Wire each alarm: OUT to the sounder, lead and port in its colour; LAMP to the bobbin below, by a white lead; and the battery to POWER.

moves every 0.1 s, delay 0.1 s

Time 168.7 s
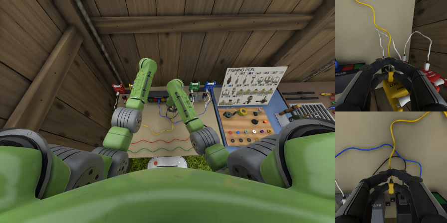C563 R509683348499600501400499497000t519497645i518506647m482510646r482489646e537618276 L447662364458590492410457496000t518503647i518494647m482489645r482511645e459606294

L501498501
L501498500
hold
hold
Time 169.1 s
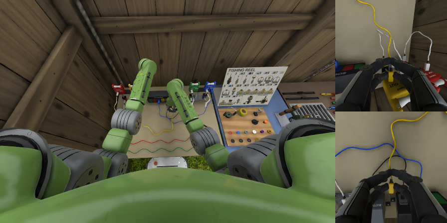C563 R509683347499600501400499497000t519497645i518506647m482510646r482489646e537618275 L446662363458590493410458496000t518503647i518494647m482489645r482511645e458607292

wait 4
L501498500t501461467i500551449r500451457
L501498498502501500500t500471478i500541466m500541471r500460471
Lt500494494i500515490m500517492r500484492
Lt500512499i500491499m500497500r500504500
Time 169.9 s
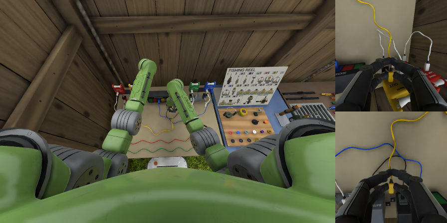C563 R509683347499600500400499497000t519497645i518506647m482510646r482489646e537618274 L447662363458591494410458496000t518503646i518494647m482489646r482511645e458607290

Lt500513500i500487500m500494501r500507501
R499500500 L501498498m500493501r500507501
R493503504 L502495498t500506501i500492501
R486507509499499500500 L503491497m500498500r500502500
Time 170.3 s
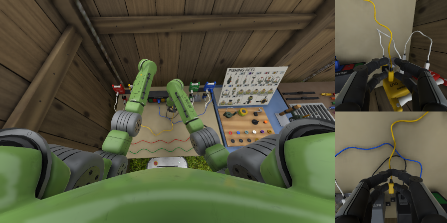C563 R508683347499600501400499497000t519497645i518506647m482510646r482489646e536618276 L447662363458591495410458496017t518516646i518483646m482483647r482517646e458607290

R476512514497499500500 L502485493501500499500r500499500
R468516517497499500500 L498483488501501496500t500502500i500499500m500499500r500501500
R467515513498499500500 L488484482502502493500
R472512508498499500500 L480488477503502490500r500501500
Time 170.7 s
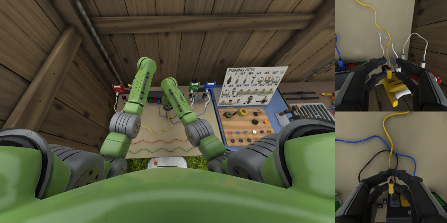C563 R497689353500600496400499495000t519497645i518506647m482510646r482489646e528616287 L447656359461592497408461496020t518518646i518482646m482482647r482518646e456606283

R482509507 L479491477503502490500
R491506508 L483494481502501492500
R498503505 L492497489
hold
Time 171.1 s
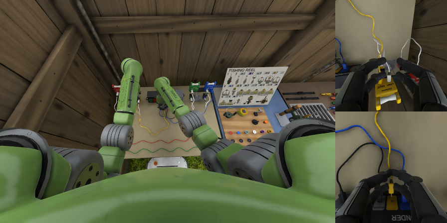C563 R491693358500600495400500495000t519497645i518506647m482510646r482489646e525614294 L440653351474596502404474497022t518519646i518481646m482481647r482519646e451608275

R502500501
L501499500
hold
hold
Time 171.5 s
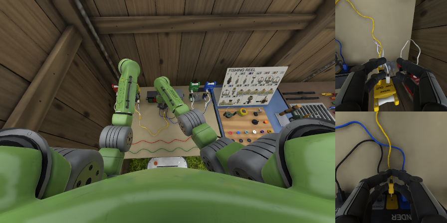C563 R491693358500600495400499495000t519497645i518506647m482510646r482489646e525614293 L439653351474596501404474497022t518519646i518481646m482481647r482519646e451607274

hold
R500499501
R500500503
R500499504
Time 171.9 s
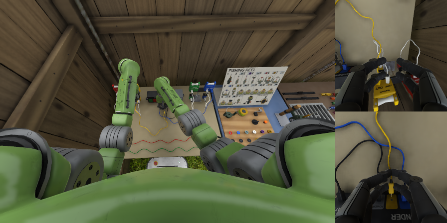C563 R491693358500600495400499495000t519497645i518506647m482510646r482489646e524613294 L439652351474596501404474497022t518519646i518481646m482481647r482519646e451607275

R500499503
R500499503501501500500
R501499504
R501499503
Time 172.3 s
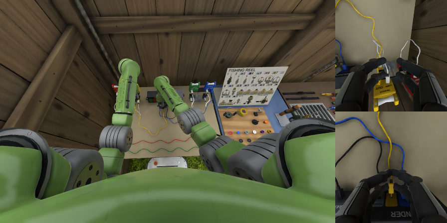C563 R490693360500600495400499496000t519497645i518506647m482510646r482489646e524613296 L439653351473596501404474497022t518519646i518481646m482481647r482519646e451607275

R501499503
R501499504
R501499506r500551454
R501499506
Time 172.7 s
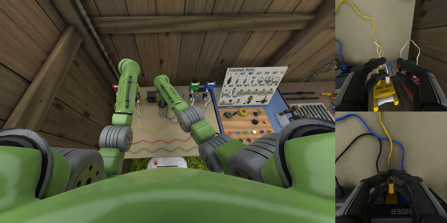C563 R490693362500600495400500495000t519497645i518506647m482511646r482489646e523612298 L439652351474596501404474497022t518519646i518481646m482481647r482519646e451607275

R501498506
R501498506
R500497507
R500496509
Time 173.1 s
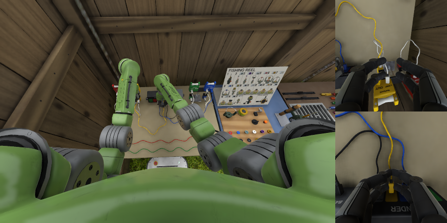C563 R490693364500600495400500495000t519497645i518506647m482511646r482489646e523611300 L439652352474596501404474497022t518519646i518481646m482481647r482519646e451608276

R500495511
R500495512
R500495511
R500495510
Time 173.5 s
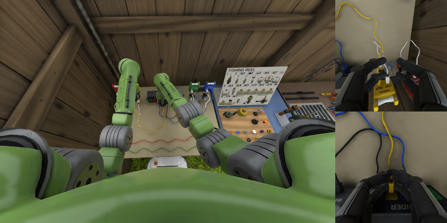C563 R490693366500600494400500495000t519497645i518506647m482511646r482489646e522609303 L439652352474596501404474497022t518519646i518481646m482481647r482519646e451608276

R500496508
R500496506
R500497504
R501497502
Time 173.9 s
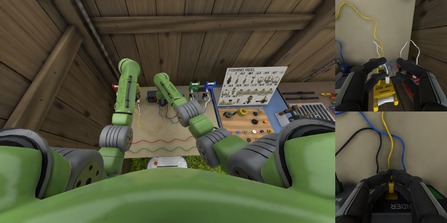C563 R490693366500600494400500495000t519497645i518506647m482511646r482489646e522610302 L439652352474596501404474497022t518519646i518481646m482481647r482519646e451608276

hold
hold
hold
R500498501t500535471i500449451m500450457r500549457
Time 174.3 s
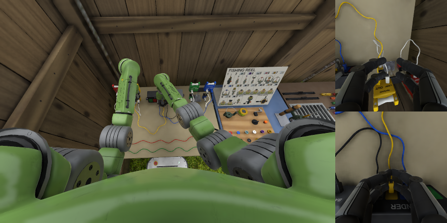C563 R490693365500600495400500495000t519497645i518506647m482511646r482489646e523610301 L439653351474596501404474497022t518519646i518481646m482481647r482519646e451607275

R500499499501500501500t500521485i500464473m500464476r500536476
Rt500498497i500494494m500491495r500510495
Rt500486501i500511499m500506500r500494500
Ri500513500m500507501r500493501
